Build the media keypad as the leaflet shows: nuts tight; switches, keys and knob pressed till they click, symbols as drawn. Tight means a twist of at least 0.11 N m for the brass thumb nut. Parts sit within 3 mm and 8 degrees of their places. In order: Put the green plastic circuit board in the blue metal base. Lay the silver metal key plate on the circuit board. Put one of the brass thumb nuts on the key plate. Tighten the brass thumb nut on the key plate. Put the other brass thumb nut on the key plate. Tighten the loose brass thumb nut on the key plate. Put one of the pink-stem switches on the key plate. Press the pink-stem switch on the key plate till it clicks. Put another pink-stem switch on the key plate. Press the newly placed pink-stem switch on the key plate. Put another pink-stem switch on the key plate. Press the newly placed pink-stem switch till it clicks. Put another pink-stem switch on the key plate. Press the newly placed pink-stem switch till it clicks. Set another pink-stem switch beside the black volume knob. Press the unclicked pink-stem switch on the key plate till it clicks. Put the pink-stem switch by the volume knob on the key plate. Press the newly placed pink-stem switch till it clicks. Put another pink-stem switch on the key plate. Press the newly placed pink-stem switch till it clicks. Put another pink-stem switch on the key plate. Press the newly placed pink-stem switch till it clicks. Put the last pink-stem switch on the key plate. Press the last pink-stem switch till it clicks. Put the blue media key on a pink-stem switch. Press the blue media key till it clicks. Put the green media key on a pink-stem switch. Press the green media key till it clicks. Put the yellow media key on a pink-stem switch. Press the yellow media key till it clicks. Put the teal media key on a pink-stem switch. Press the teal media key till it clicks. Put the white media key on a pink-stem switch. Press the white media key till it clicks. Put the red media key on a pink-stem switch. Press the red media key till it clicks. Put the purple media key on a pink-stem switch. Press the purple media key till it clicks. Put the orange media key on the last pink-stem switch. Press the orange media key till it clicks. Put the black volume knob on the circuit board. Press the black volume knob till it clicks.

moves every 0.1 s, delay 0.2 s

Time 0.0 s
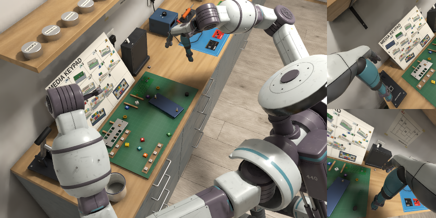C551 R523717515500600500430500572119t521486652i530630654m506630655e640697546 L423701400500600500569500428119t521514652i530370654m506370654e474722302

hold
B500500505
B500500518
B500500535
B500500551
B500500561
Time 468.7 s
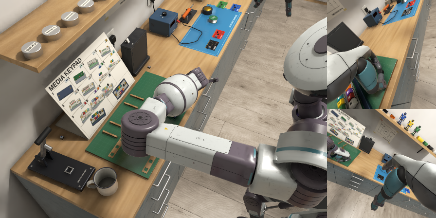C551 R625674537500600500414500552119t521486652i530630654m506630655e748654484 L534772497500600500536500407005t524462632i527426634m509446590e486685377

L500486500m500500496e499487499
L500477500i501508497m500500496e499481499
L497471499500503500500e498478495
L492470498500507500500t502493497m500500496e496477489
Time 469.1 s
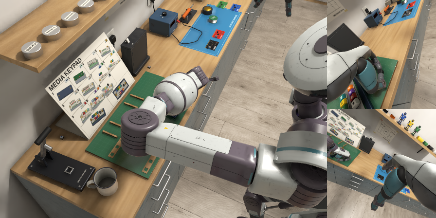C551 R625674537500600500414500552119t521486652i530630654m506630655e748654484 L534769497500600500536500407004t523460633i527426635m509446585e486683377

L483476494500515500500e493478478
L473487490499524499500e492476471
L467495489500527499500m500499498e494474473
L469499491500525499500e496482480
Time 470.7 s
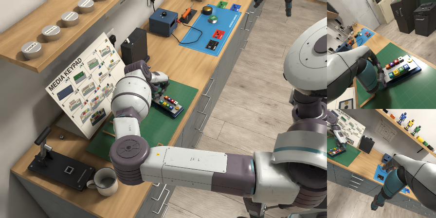C551 R625674537500600500414500552119t521486652i530630654m506630655e748654483 L500760486500600501437501422005t524460632i527426635m509444579e481691357

hold
hold
hold
hold
L499502499500501500500
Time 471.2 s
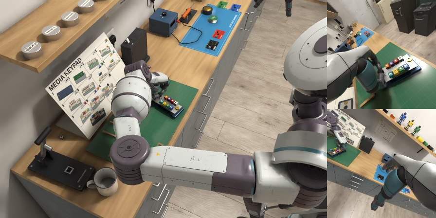C551 R625674537500600500414500552119t521486652i530630654m506630655e748654483 L500760486500600500437500422005t524460632i527426635m509444579e481691357

L498504498500502500500
L499505499
L499504500
hold
hold
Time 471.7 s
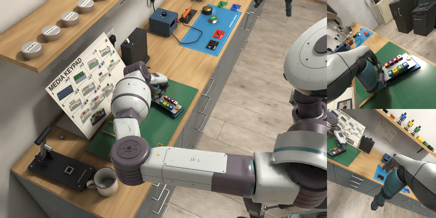C551 R625674537500600500414500552119t521486652i530630654m506630655e748654484 L500761486500600500436500423005t524460632i527426635m509444579e481692357

L500501499
hold
L500501499
L501501499t501493498i502508496
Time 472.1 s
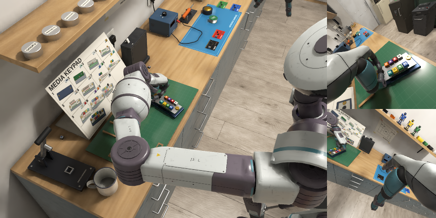C551 R625674537500600500414500552119t521486652i530630654m506630655e748654484 L500762486500600500436500423005t524460632i527426635m509444579e481693357

L501501500
hold
L501501501
hold
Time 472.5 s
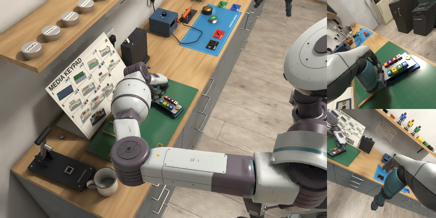C551 R625674537500600500414500552119t521486652i530630654m506630655e748654484 L500762486500600500436500423005t524460632i527426635m509444579e481693357

hold
L500501501
hold
L499502501
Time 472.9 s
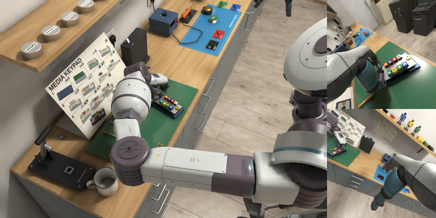C551 R625674537500600500414500552119t521486652i530630654m506630655e748654484 L500762486500600500436500423005t524460632i527426635m509444579e481693357

hold
L499502500
L499502499
L500503499
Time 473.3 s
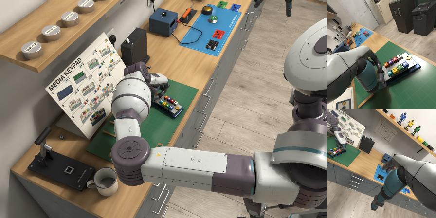C551 R625674537500600500414500552119t521486652i530630654m506630655e748654483 L500762486500600500436500423005t524460632i528426635m509444579e481693357

L500504499e499497499
L500504499e500500499
Le500501499
hold
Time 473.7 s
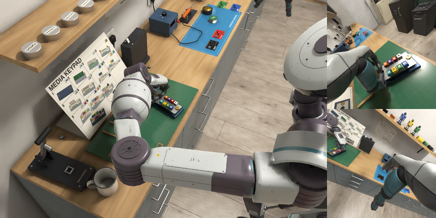C551 R625674537500600500414500552119t521486652i530630654m506630655e748654484 L500764486500600500436500423005t524460633i527426635m509444579e481693357

hold
hold
Lt501495499i501507497
Lt500498500i500502499
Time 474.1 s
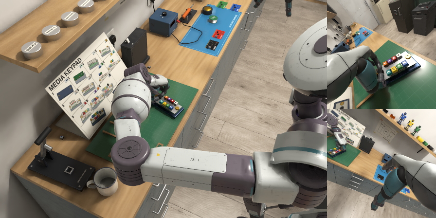C551 R625674537500600500414500552119t521486652i530630654m506630655e748654484 L500764486500600500436500423005t524460633i527426635m509444579e481693357

Lt500501500i500499500
hold
Li500499500
Lt500501500
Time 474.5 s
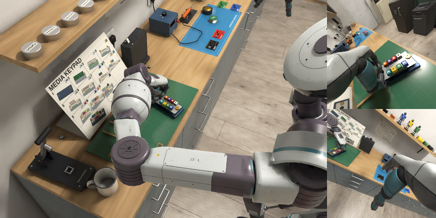C551 R625674537500600500414500552119t521486652i530630654m506630655e748654484 L500764486500600500436500423006t524461633i527425636m509444579e481693357

Lt500503500i500497500
Lt500506500i499494499m500501504
Lt500504500i499494499m500500507
Lt500501500i499497500m500499509
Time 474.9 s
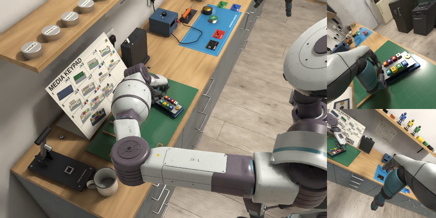C551 R625674537500600500414500552119t521486652i530630654m506630655e748654484 L500764486500600500436500423008t524463633i527423636m509444579e481693357

Lm500500508
L500495500m500501506
L499489499501500500500m500501505
L495488495502500499500
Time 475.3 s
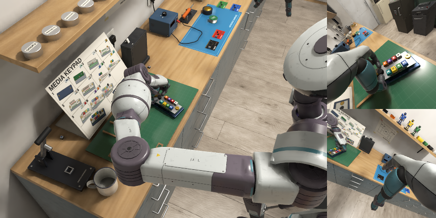C551 R625674537500600500414500552119t521486652i530630654m506630655e748654484 L500764486500600500436500423014t524466633i526418635m509445588e481693357

L492492490502499498500
L491499489502499498500
L492506491502499498500e499505488
L496510496
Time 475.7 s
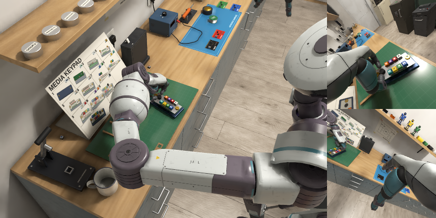C551 R625674537500600500414500551119t521486652i530630654m506630655e748654484 L498760484501600502436503423013t524465633i526418635m509446592e480693353

L499511499
L500515500
L499517499i499499502
hold
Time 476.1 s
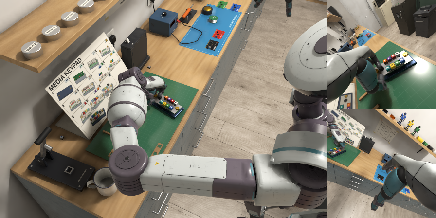C551 R625674537500600500414500552119t521486652i530630654m506630655e748654483 L496761482503600505437506422013t524465633i526419633m509446593e480695350

Li498497505
Li498497506
hold
Li498496507
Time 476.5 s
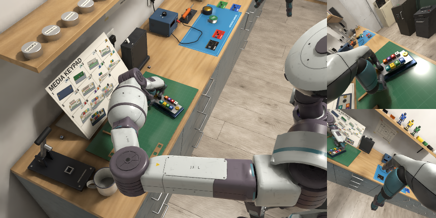C551 R625674536500600500414500552119t521486652i530630654m506630655e748654483 L497762482504600506437507422012t524465633i526420632m509446593e480696350

L498515498
L498514498t500503500i497492507
L498509498t500507501i497487507
L498501498t500509500i496481507
L499489500t500507500i496480506e498487500
L501477502t500504500i496481504e498481502
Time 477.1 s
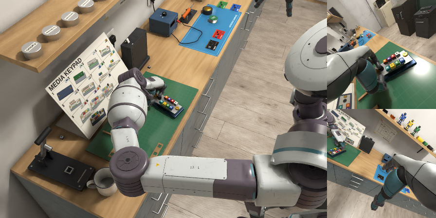C551 R625674536500600500414500551119t521486652i530630654m506630655e748654484 L496762482504600505437507422015t524468633i526419634m509446593e480696350

L502466504i499496499e498477504
L503459504498500502500i501507496
L504459505497500502500i502509496
L503460506497500502500i501507497e501473510
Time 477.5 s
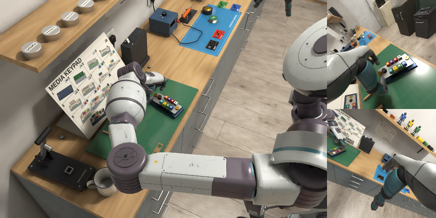C551 R624674537500600500414500552119t521486652i530630654m506630655e748654484 L496752482503600504437505422032t524475633i523399639m509446593e479689350

L502470505e501478508
L501480504498500501500
L501493501
L500497500
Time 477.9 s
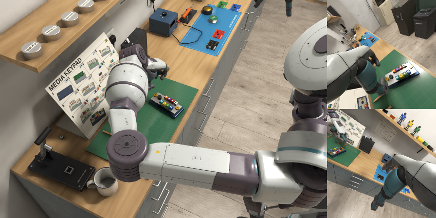C551 R625674537500600500414500552119t521486652i530630654m506630655e748654483 L498736484500600501437501422028t524475633i524408635m509446593e479678353

hold
hold
hold
hold
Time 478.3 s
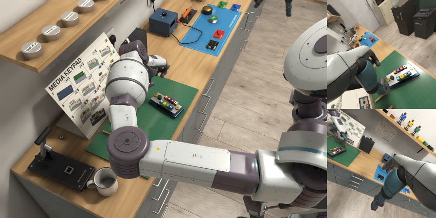C551 R625674537500600500414500551119t521486652i530630654m506630655e748654484 L498734484500600500437500422028t524475633i525408635m509446593e479677354

hold
L500500500
hold
hold
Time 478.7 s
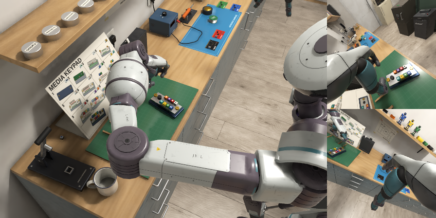C551 R625674537500600500414500552119t521486652i530630654m506630655e748654484 L498734484500600500437500422028t524475633i525408635m509446593e480677354

hold
hold
hold
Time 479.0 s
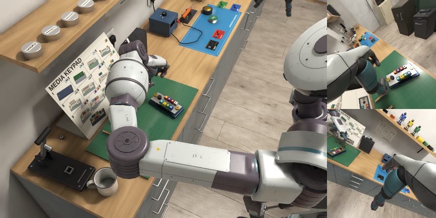C551 R625674537500600500414500552119t521486652i530630654m506630655e748654484 L498734484500600500437500422028t524475633i525408635m509446593e480677354

hold
hold
hold
hold
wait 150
done
